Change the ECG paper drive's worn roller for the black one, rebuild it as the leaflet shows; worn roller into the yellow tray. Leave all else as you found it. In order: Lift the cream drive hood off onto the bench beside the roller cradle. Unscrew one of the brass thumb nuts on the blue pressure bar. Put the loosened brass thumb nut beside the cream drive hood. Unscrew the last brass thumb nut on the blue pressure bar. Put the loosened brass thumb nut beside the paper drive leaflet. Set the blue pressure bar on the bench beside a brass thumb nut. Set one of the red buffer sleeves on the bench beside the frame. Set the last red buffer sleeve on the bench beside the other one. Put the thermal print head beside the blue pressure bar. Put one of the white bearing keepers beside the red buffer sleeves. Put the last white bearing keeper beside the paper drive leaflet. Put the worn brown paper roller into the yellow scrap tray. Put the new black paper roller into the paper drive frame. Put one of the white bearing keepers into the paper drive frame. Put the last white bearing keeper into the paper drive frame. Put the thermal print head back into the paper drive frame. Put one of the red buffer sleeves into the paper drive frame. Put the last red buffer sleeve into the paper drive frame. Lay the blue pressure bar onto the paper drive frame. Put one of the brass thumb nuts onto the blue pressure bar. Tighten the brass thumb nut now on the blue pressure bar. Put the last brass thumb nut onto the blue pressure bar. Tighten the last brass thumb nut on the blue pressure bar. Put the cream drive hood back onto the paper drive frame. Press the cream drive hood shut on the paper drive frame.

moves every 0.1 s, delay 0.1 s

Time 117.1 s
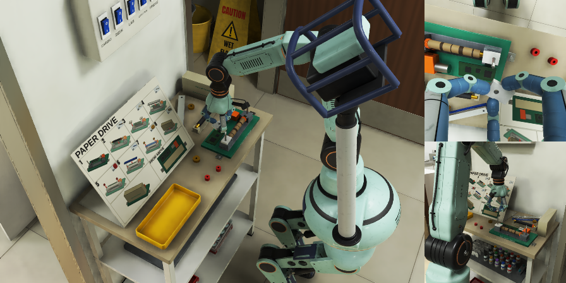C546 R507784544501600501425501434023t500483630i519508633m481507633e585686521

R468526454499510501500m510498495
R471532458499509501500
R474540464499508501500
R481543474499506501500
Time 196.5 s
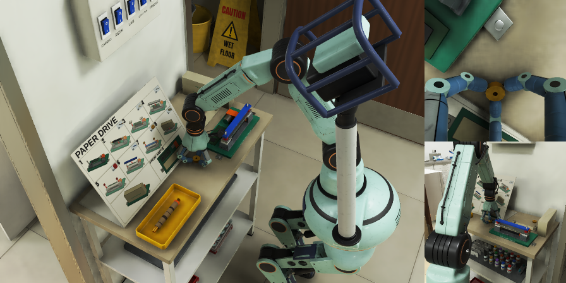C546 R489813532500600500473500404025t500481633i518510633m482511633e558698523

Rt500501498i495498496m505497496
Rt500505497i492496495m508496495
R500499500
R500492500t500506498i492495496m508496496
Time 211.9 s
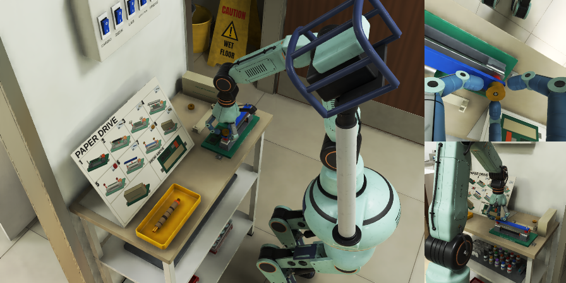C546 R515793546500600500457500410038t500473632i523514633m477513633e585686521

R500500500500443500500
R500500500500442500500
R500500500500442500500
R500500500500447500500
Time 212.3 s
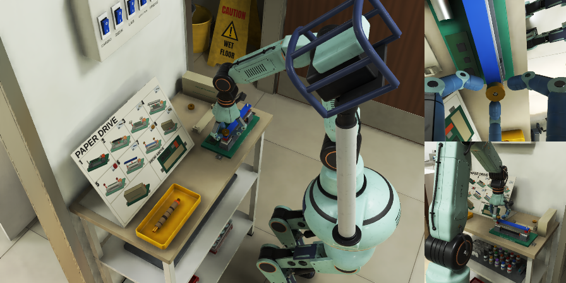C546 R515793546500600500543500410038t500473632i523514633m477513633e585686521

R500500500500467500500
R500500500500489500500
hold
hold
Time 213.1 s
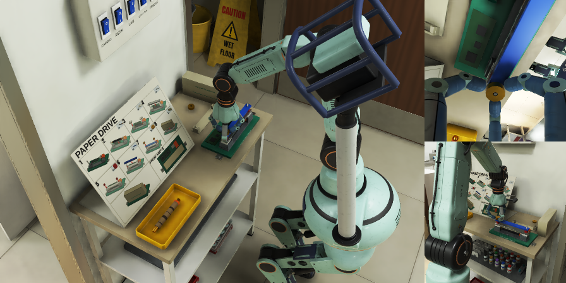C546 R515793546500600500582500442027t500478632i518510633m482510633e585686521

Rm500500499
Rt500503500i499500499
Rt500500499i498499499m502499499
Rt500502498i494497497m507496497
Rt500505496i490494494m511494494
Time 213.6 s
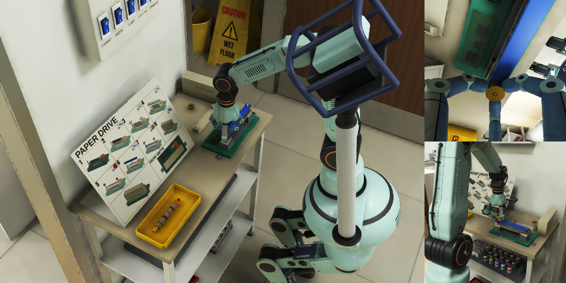C546 R515793546500600500582500442023t500480632i516509633m483510633e585686521

R500500500t500508495i488493491m513493491
R500500500500504500500t500506497i489494493m512494493
R500500500500524500500t500505497i491495494m510495494
R500499500500546500500
R500499500500556501500i490495494m510495494
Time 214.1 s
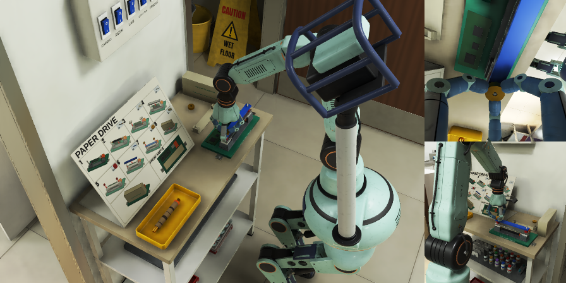C546 R515793545500600500572500430021t500481632i516508632m484509632e585686521

R500499500500558501500t500506496i489495493m511494493
R500499500500559500500t500507496i488494492
R500499501500558500500
R500499501500558500500
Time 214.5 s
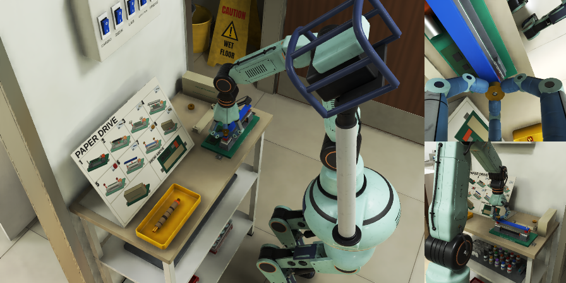C546 R515793545500600500493500400021t500481632i516508632m484509632e585686521

R500499500500559500500m512494493
R500499500500558500500
R501499500500557500500
R501499500500558500500
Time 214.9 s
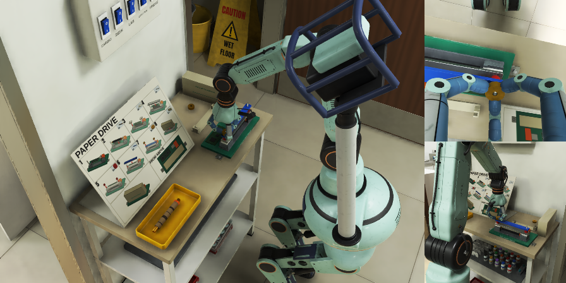C546 R515793546500600501419500442021t500481632i516508632m484509632e585686521

R501500500500558500500
R501500500500558501500
R500499500500558501500
R500499500500557500500
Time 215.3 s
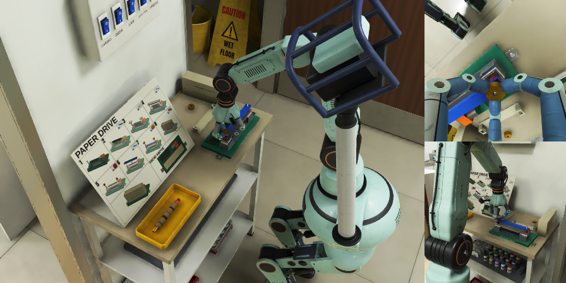C546 R515793546500600501403500526020t500481632i516508632m484509632e585686521

R500500500500558500500
R500500499500559500500
R500499499500557500500
R500499500500557500500i487495492
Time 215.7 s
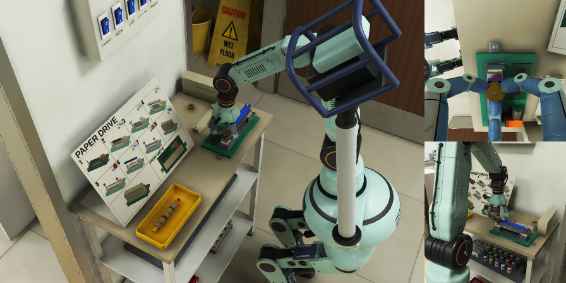C546 R515793546500600500459500591020t500481632i516508632m484509632e585686521

R500500500500558501500
R500500500501559501500
R500499500500559500500
R500500500500558500500
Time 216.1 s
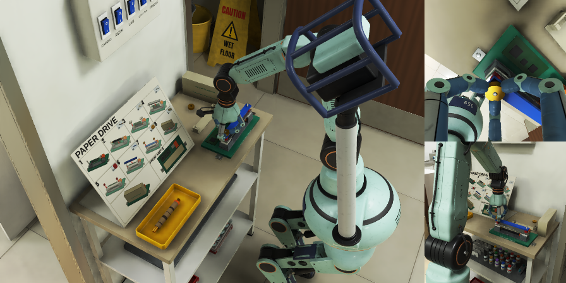C546 R515793546500600501543500590020t500481632i516508632m484508632e585686521

R500500500500557500500
R500499500500557500500
R500500500500553500500
R500500500500532500500
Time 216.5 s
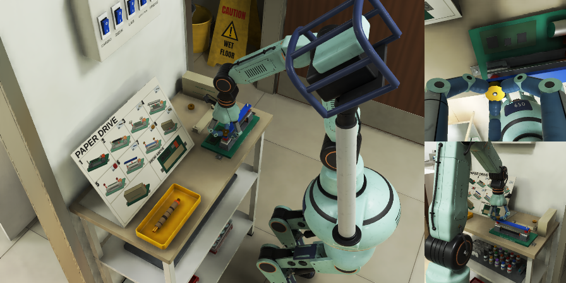C546 R515793546500600500597500523020t500481632i516508632m484508632e585686521

R500499500500512500500
hold
hold
hold
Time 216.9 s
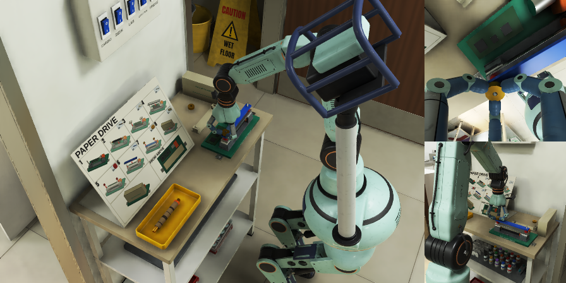C546 R515793545500600500600500494020t500481632i516508632m484508632e585686521

hold
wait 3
R500499501500498500500t500503498i493497496m506497496
R500499501500493500500t500500499i499500500m501500500
R500499500500477500500t500498500i502501500m499501500
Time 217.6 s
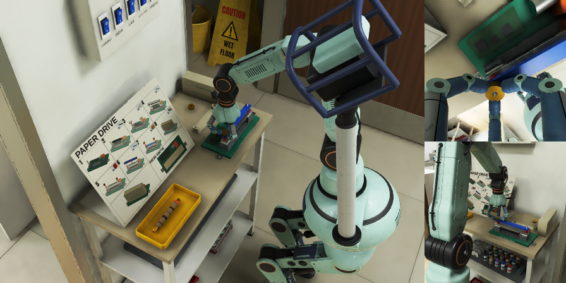C546 R515793546500600500600500497021t500481632i516509632m483509633e585686521

R500499500500461500500t500496500i504502500m497502500
R500500500500451500500t500493500i507503499m494504499
R500500500500448500500i507504500m494504500
R500500500500448500500t500497501i504503500m497503500
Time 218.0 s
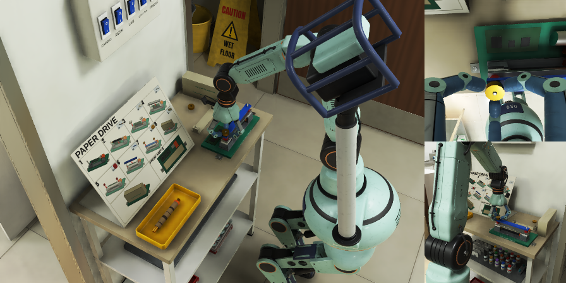C546 R515793546500600500584500554033t500475632i521511632m479511632e585686521

R500500500500447500500i501501500
R500500500500447500500
R500500500500448500500
R500500500500448500500
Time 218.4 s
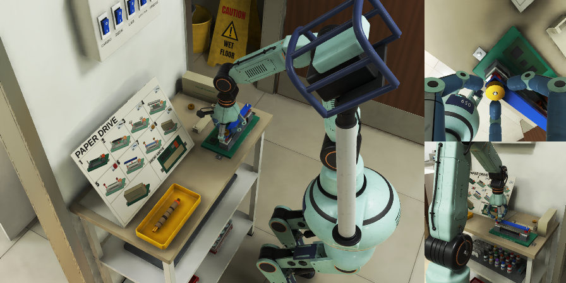C546 R515793546500600501518500598038t500473633i523513632m477513633e586686521

R500500500500448499500
R501500500500448499500
R500500500500448500500
R500500500500447500500
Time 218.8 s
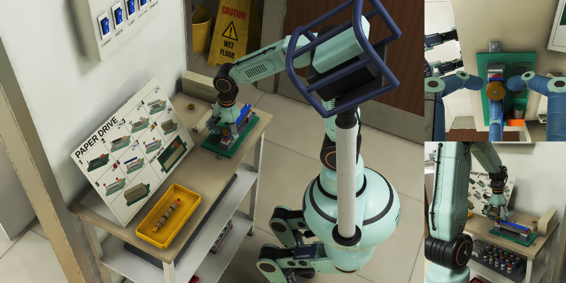C546 R515793546500600501443499582038t500473633i523513632m477513633e585686521

R500500500500447500500
R500500500500448500500
R500500500500448499500
R500500500500448499500
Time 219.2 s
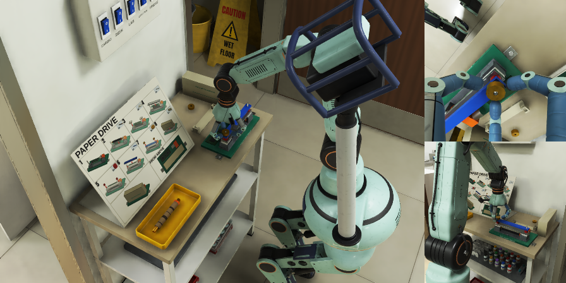C546 R515793546499600501401499515038t500473633i523513632m477513633e586686521

R500500500500448500500
R500500500500448500500
R500500500500451500500
R500500500500471500500
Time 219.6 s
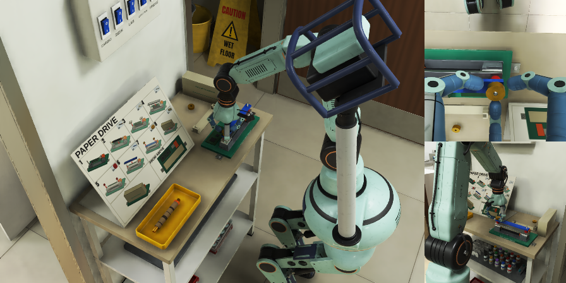C546 R515793546500600500420500440038t500473633i523513632m477513633e586686521

R500500500500489500500
hold
hold
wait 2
R500501500
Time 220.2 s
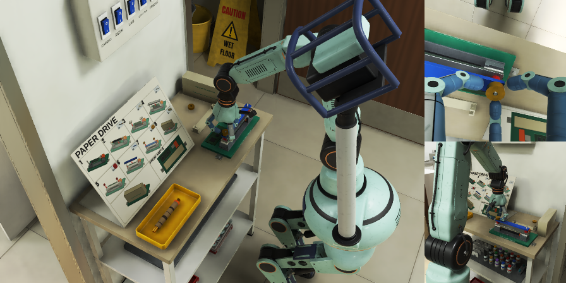C546 R515793546500600500432500427038t500473633i523513632m477513633e586686521

hold
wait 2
Rt500506500i491495500m504497500
hold
Ri496498500m504497500
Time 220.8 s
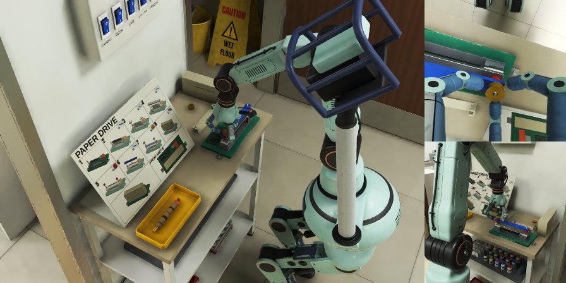C546 R515793546500600500432500427035t500475633i521512633m478513633e586686521

Rt500503500i497498500m505498500
Rt500503500i500500499m505498500
Rt500503500i500500499m500500499
Rt500501499i496498498m503498498
Rt500505496i490494494m509495494
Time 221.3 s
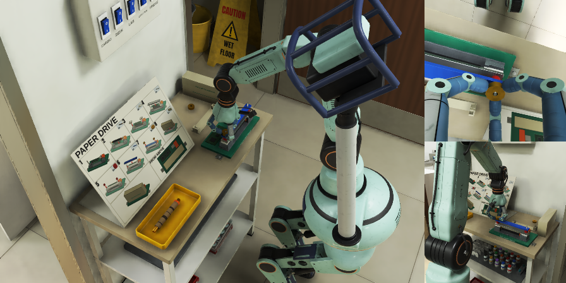C546 R515793546500600500432500427024t500481633i517510633m482510633e586686521

Rt500507495i487493492m513493492
hold
R501500500500512500500i489494493m511494493
R500499500500534500500
R500499500500549500500m512494493
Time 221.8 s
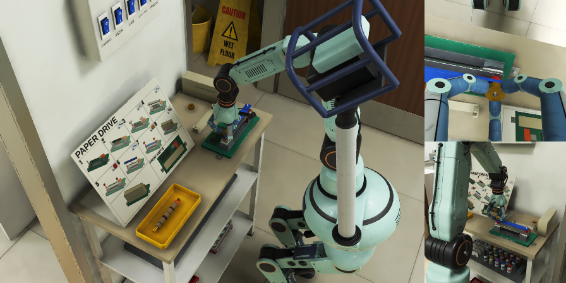C546 R515793546500600500422500438021t500482632i515509632m483509632e585686521

R500499500500553500500t500508495i487493491m513493491
R500499500500554500500t500509494i485492490m515492490
R500499500500553500500i484492489m515492489
R500499500500553500500
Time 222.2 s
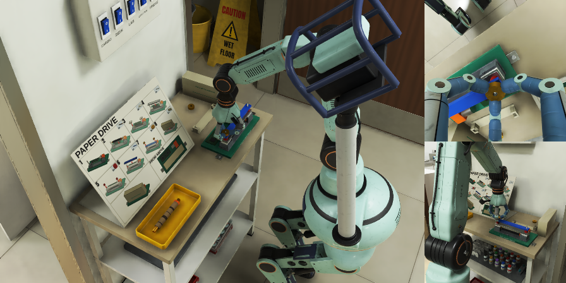C546 R515793546500600501401500513020t500482632i516508632m484509632e585686521

R500499500500555500500
R500499500500554501500
R500499500500554501500
R500499500500555500500
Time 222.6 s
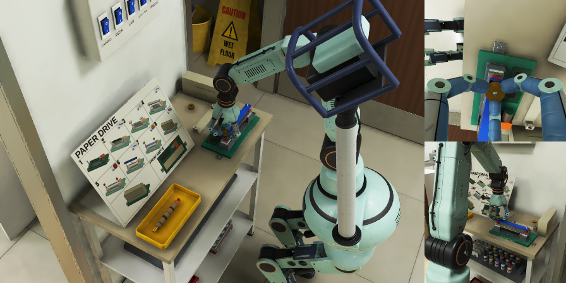C546 R515793546500600500442500582020t500482632i516508632m484509632e585686521

R500499500500553500500
R500499500500554500500
R500499500500554500500
R500499500500554500500
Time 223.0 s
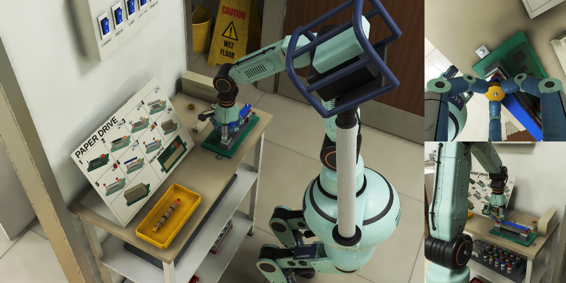C546 R515793546500600500521500598020t500482632i516508632m484509632e585686521

R500499500500553500500
R500499500500541500500t500508495i486494491m512493492
R500499500501520500500t500506496i488496493m509494494
R500499500501506500500i487496493m510494494
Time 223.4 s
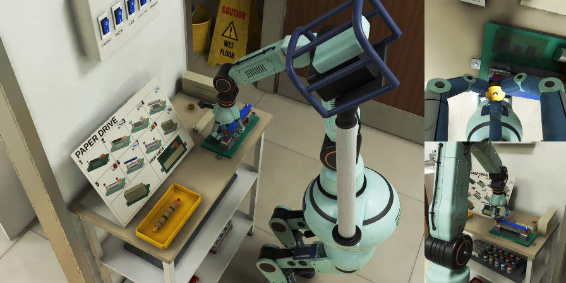C546 R515793545500600500577500564020t500482632i516508632m485510632e585686521

R500499500500501500500t500508495i485495491m511493492
Rt500509494i483494489m513491490
R500499500500510500500t500510494
R500499500500529500500
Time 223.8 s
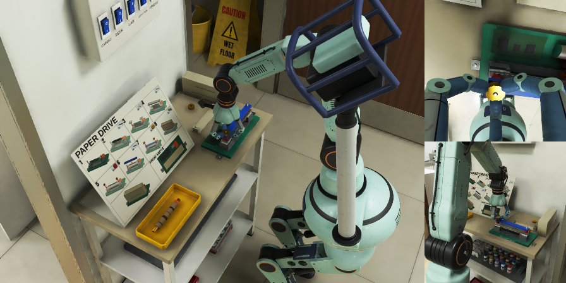C546 R515793545500600500579500561020t500482632i516508632m485510632e585686521

R500499501500542500500
R500499501500546500500
R500499500500536500500
R501499500500517500500t500509494i482497489m512488490
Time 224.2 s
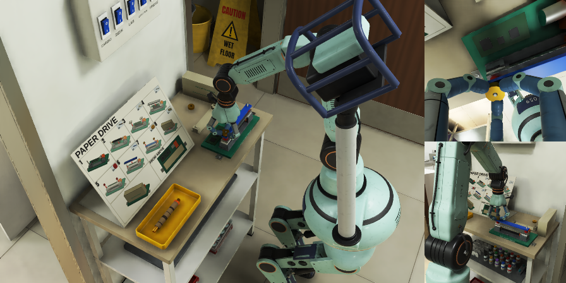C546 R515793546500600500600500506019t500482631i516505632m486512632e585686521

hold
Ri482500490m510485490
hold
R500498499t500505497i491498495m506493495
Rt500501500i500499500m501500500
R500498499t500498500i502501500m499501500
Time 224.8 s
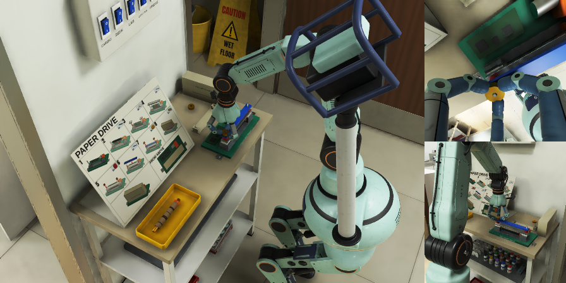C546 R515793546500600500600500498020t500482632i517503632m486513632e585686521

Rt500496500i503503500m497501500
R500494500t500492499i506507499m492502499
R500486500t500492500i507508500m491501500
R497479505500491500500t500496500i504507500m494500500
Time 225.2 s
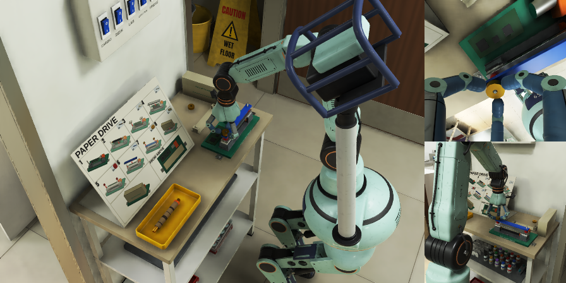C546 R515791546500600501600500498032t500475632i522508632m481515632e586686521

R492475514500477500500t500499501i501504501m497499501
R487478521500465500500
R484485526500457500500i499501500
R482492528500453499500
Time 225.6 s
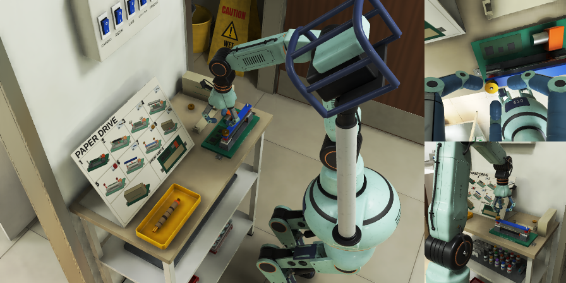C546 R511781552499600500593500537039t500473633i524513633m477514633e586686521

R482496529500451499500
R482499529500451500500
R483501529500452501500
R483503529500451500500
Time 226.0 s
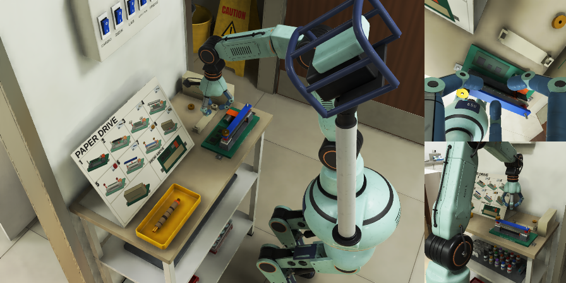C546 R503780565500600500544500590039t500473633i524513632m477514633e577689526

R482505528501452500500
R482506528500451501500
R483508529500450501500
R483510529501451500500
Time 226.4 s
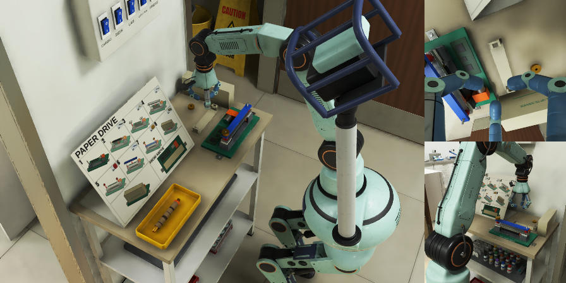C546 R496782578500600500471500596039t500473633i524513632m477514633e567694533

R482512529501452500500
R482515529500452500500
R483519529500452501500
R484524527500454501500
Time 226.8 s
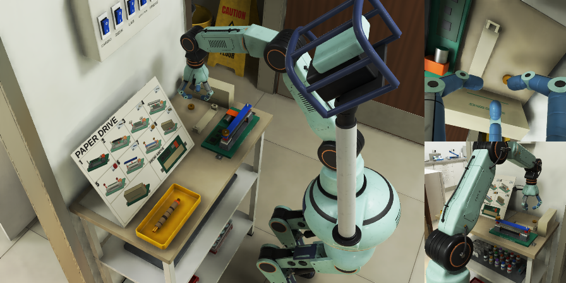C546 R488788591501600500414501551039t500473633i524513632m477514633e558703542

R485530524501457500500
R489531518501468500500
R494526510500483501500
R498516503500494501500
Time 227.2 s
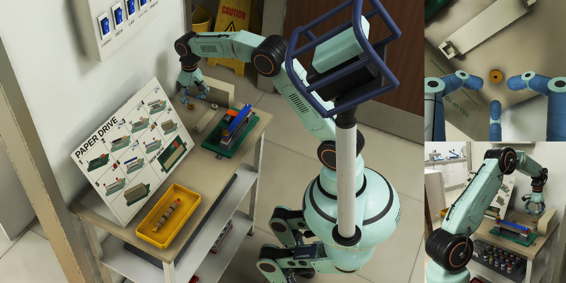C546 R482801601501600500400501498039t500473633i524513632m477514633e550713550

R500507500
hold
hold
hold
R499507500
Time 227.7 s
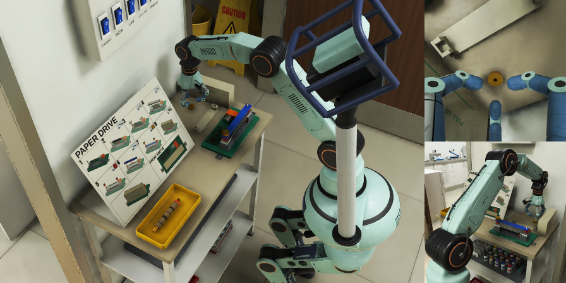C546 R482803601500600500400500495039t500473633i524513632m477514633e549715551

R499514501501499500500
R499517501
R500516500500500500500
R500513500
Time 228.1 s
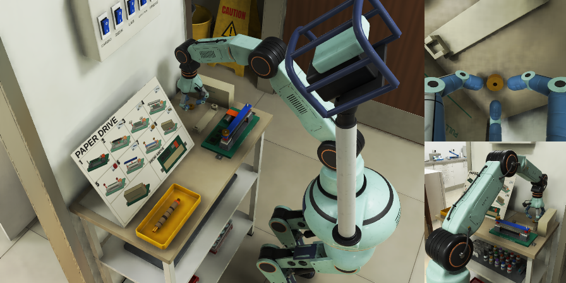C546 R482808601500600501400500494039t500473633i524513632m477514633e547716552

R500508500
R500504500
hold
hold
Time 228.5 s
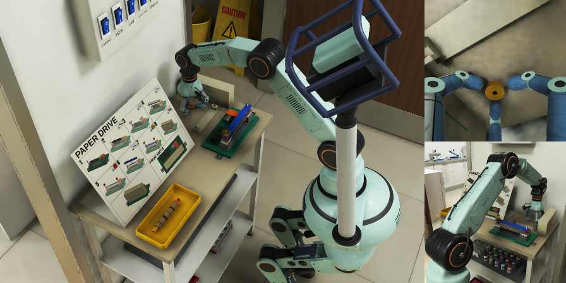C546 R482812601500600500400500495039t500473633i524513632m477514633e546718552

hold
Rt500512500i490494500m510494500
Rt500502499i497499499m503498499
Rt500502500i497499500m503498500
Rt500502500i496498500m504497500
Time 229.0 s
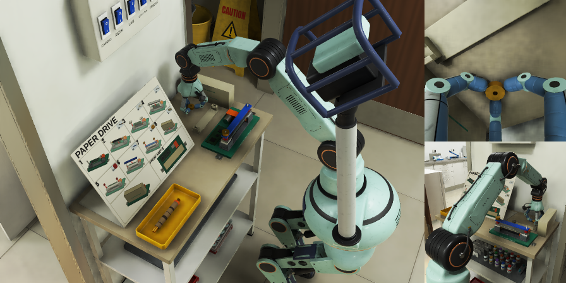C546 R482812601500600501400500495026t500479633i518511632m482511633e546718552

Rt500503500i497498500m504497500
Rt500504500i496497500m504497500
Rt500501499i498499499m503499498
Rt500504497i494497496m507497495
